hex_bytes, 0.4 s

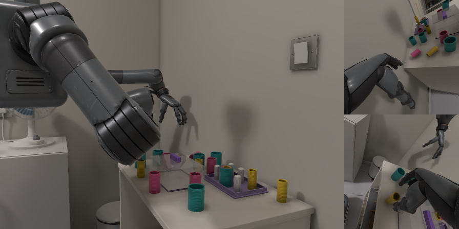R -106 236 914, 0 100 1, 7 -1 100, 33, tips 17 13 123, 27 80 125, 6 44 74, -13 40 67. L -5 169 1294, -1 100 0, -86 -1 51, 96, tips 17 13 122, 29 -106 123, 6 -107 125, -18 -107 121. Camera 319, 0 10 99, 100 -1 0

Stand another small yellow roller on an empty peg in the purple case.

7E07D59238068037E3C337FB8668017EC7997F6800800800800800800800800800800800800000800800800800800800800800800800800800
